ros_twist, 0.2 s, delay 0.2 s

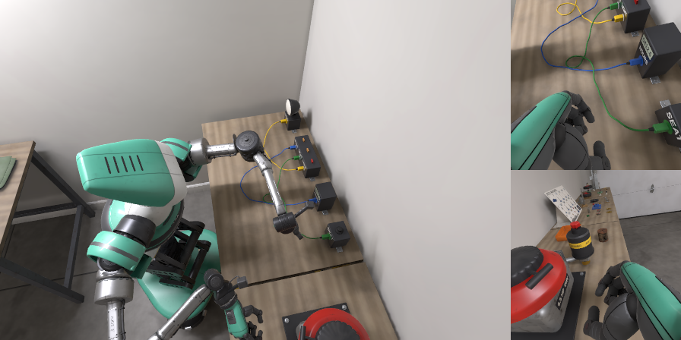R 569 -250 173, 69 19 -70, 26 -97 0, 7, tips 18 31 106, 18 63 108, 6 44 74, -10 40 66, -22 39 60. L 599 113 119, 51 -6 -86, 60 -69 40, 18, tips 17 -24 106, 17 -70 108, 6 -44 74, -10 -40 66, -22 -39 59. Base. Camera 591 -377 1185, -18 55 -81, 95 30 0

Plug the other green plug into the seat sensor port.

finished: true
